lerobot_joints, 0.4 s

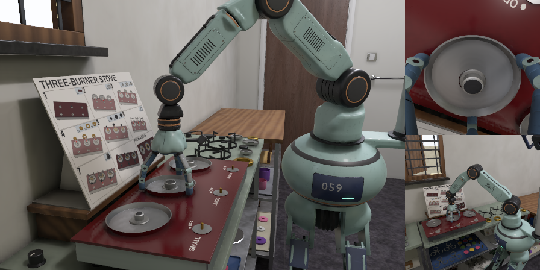R joints 56 41 92 9 43 -62, 293 -459 87, 0 0 -100, 100 0 0, 133, tips 0 -75 147, 64 36 147, -65 37 147. Torso joints 285. Base. Camera 1058 -166 408, -94 -25 -23, -26 97 0
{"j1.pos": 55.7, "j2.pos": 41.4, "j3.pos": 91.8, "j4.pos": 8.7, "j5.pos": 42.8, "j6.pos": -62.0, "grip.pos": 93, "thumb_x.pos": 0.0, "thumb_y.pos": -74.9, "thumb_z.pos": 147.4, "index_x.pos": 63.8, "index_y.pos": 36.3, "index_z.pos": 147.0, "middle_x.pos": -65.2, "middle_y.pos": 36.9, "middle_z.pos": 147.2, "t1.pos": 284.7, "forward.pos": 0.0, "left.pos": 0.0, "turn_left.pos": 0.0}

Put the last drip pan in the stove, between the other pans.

{"j1.pos": 55.7, "j2.pos": 41.6, "j3.pos": 91.8, "j4.pos": 8.7, "j5.pos": 42.5, "j6.pos": -62.0, "grip.pos": 92, "thumb_x.pos": 0.0, "thumb_y.pos": -75.5, "thumb_z.pos": 147.4, "index_x.pos": 64.9, "index_y.pos": 36.8, "index_z.pos": 147.5, "middle_x.pos": -66.2, "middle_y.pos": 37.4, "middle_z.pos": 147.7, "t1.pos": 284.7, "forward.pos": -0.1, "left.pos": 0.0, "turn_left.pos": 0.0}
